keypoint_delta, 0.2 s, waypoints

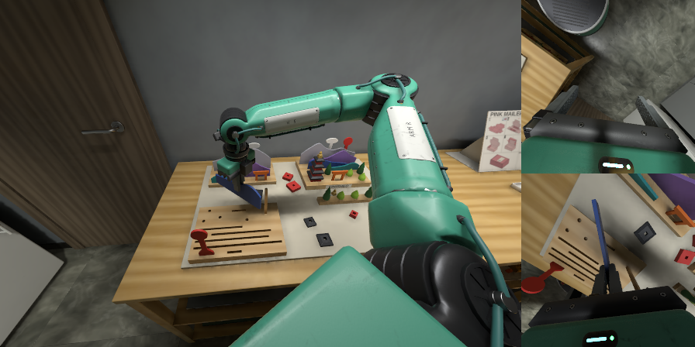R -69 388 412, -3 100 3, 61 -1 80, 5. L -513 310 20, 0 100 0, -82 0 -57, 110. Base. Head -34 39. Camera 566, 0 63 78, 100 0 0

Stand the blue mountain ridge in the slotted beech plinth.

R512540453508500494484500494 L499501501500500498500500498 B500500500
